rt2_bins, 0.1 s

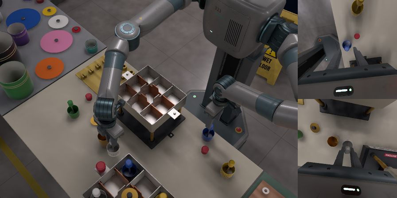R 786 -42 950, 0 0 -100, -1 100 0, 23. L 404 200 954, 0 0 -100, 100 0 0, 50. Base. Camera 1089 481 2111, -40 -40 -82, -71 70 1

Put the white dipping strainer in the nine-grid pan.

0 120 123 145 128 128 131 230 128 128 128 128 128 128 156 128 128 128
